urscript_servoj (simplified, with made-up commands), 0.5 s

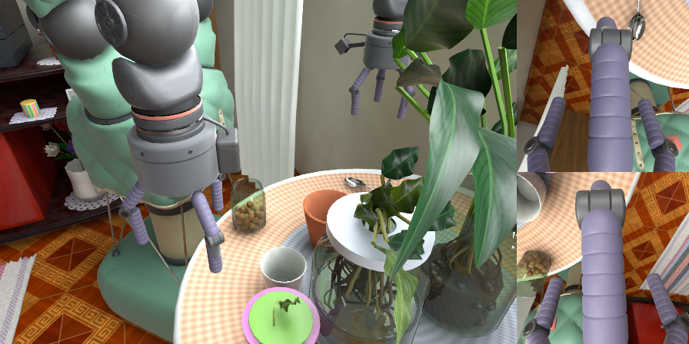R joints 26 9 16 105 -26 44 -9, 422 -413 163, 0 0 -100, 0 -100 0, 102. L joints -16 39 7 90 -25 52 43, 554 47 163, 0 0 -100, 18 -98 0, 88. Torso joints 45. Camera 629 -642 451, -38 74 -55, 90 43 -3
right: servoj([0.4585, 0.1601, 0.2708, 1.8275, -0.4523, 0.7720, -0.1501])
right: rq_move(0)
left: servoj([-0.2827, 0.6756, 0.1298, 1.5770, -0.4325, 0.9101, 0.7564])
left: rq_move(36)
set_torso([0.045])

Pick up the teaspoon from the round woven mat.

right: servoj([0.5853, -0.0228, 0.2597, 1.9819, -0.4216, 0.7693, -0.3026])
left: servoj([-0.3371, 0.7909, 0.1204, 1.4254, -0.4023, 0.9648, 1.1860])
left: rq_move(70)
